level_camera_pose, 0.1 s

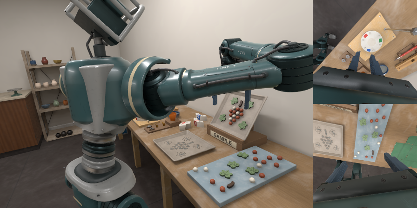R 268 216 686, 0 100 0, 75 0 -66, 110. L -160 306 1369, 1 100 0, 53 -1 85, 30. Base. Camera 528, -2 27 96, 100 8 0
R567554421500600500575500434110 L460576592501600500553499585030 B500500500

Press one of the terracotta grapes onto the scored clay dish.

R568555421500600500574500433070
